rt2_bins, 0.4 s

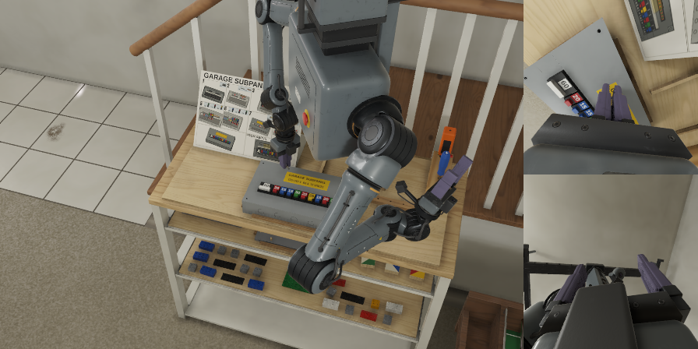R 240 -246 580, 38 0 92, 73 61 -30, 94. L -58 310 129, 0 0 -100, 93 36 0, 8. Base. Camera -411 -1139 1625, 13 68 -72, 98 -21 -3

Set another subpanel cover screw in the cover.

0 128 128 128 128 128 128 0 105 120 128 101 157 185 240 128 128 128
